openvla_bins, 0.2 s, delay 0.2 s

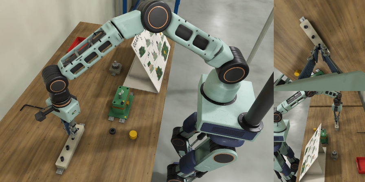R -257 158 866, -4 69 72, -85 -40 34, 12. Base. Camera 822, 3 -69 -72

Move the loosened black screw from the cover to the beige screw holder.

128 131 131 128 128 128 0 128 128 128
